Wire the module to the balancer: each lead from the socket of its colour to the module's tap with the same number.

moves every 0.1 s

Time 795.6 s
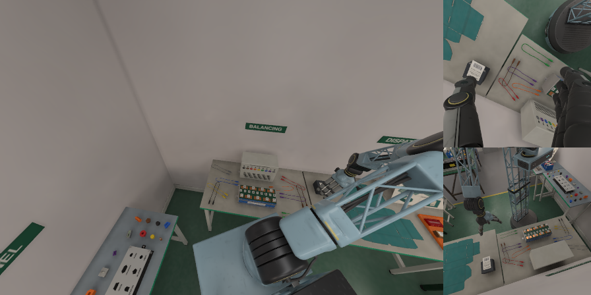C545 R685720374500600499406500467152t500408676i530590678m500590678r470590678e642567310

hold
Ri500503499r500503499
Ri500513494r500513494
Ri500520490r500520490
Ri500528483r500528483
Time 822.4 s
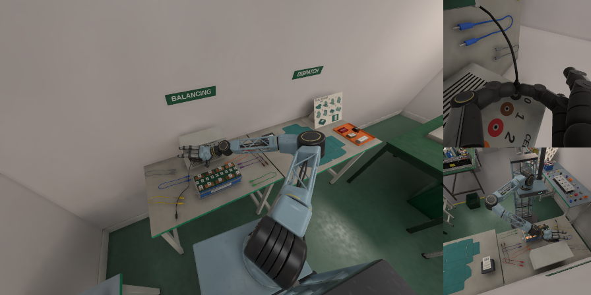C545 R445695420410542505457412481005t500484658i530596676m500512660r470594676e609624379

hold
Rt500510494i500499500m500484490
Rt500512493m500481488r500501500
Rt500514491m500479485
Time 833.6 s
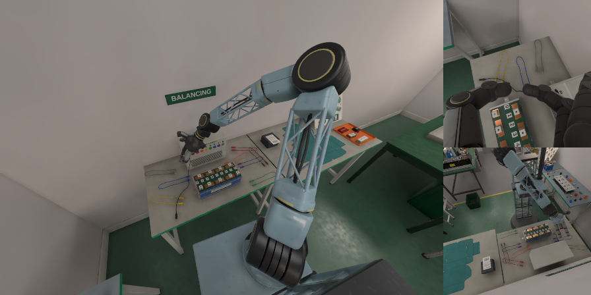C545 R443659390441580490497509599019t500478658i530623659m500520660r470625656e566535354

R492499470480519484500e448468475
R492503472482518484500e450475478
R492506474484518484500e453481480
R492509472486518484500e457487486
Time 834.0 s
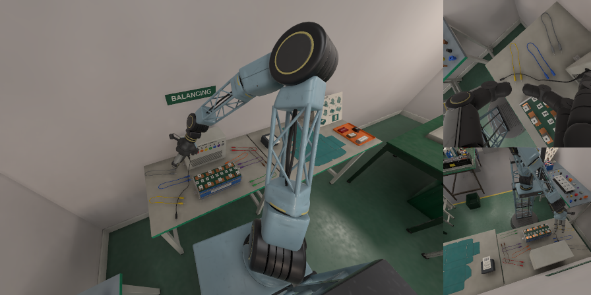C545 R441661379456588484527531591019t500478658i530622659m500520660r470625656e547525345

R492512471486518483500e464494493
R493516471487518483500e468500501
R493519473489517483500e470505506
R493521473490516483500e467505506
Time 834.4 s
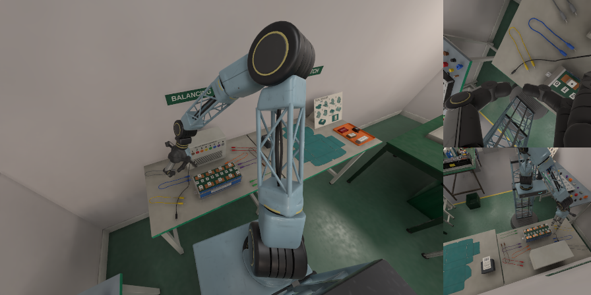C545 R438668368472593477556535575019t500478658i530622659m500520660r470625656e534524344

R493523474491516484500e462507504
R492526475492515484500e459508503
R493528474493515484500
R493531475494515484500
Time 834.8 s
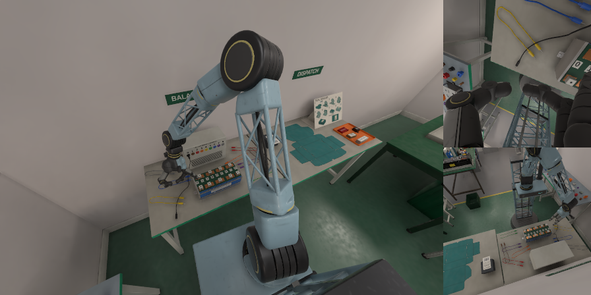C545 R436678357487595471578528556019t500478658i530622659m500520660r470625656e518527346

R493535475494515484500
R493540474495514483500
R493545474495514482500e448527510
R493552472496514482500e444535511
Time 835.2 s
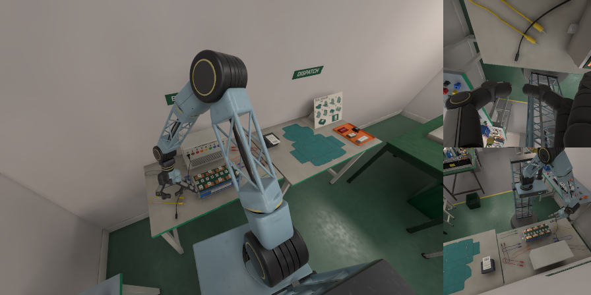C545 R433695347503594465592511537019t500478658i530622659m500520660r470625656e499536350

R494558474497514483500e443540511
R494558477498512485500e447542510
R495550483499509488500
R498537489500505493500
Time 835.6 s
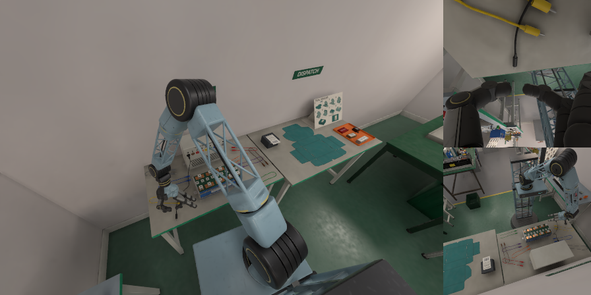C545 R431717338516590460597493522019t500478658i530622659m500520660r470625656e478553354

R500523495500503497500
R500510498
R500502500
hold
